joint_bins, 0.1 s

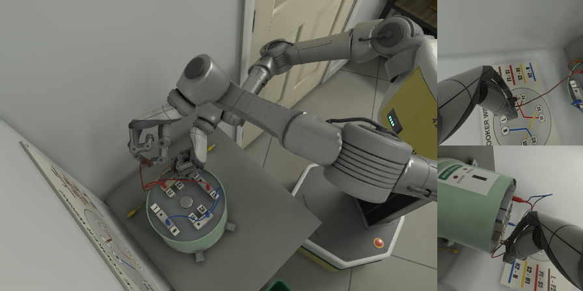R joints 39 39 -39 104 52 -32 -70, 762 -89 937, 90 19 -38, -19 98 4, 0, tips 18 42 121, 19 62 122, 7 48 68, -11 47 60. L joints 121 17 -113 73 69 -75 45, 795 -20 1168, 31 75 -58, -92 38 0, 0, tips 18 -39 122, 19 -62 124, 7 -48 72, -11 -45 64. Torso joints 680. Base. Camera 682 291 1820, -7 -44 -90, -98 21 -2

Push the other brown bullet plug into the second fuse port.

130 126 127 126 127 128 128 0 129 128 129 128 128 128 128 128 128 128 128 128 130 128 130 134 128 124 133 1 128 128 128 128 129 127 128 128 128 128 128 128 128 128 128 128
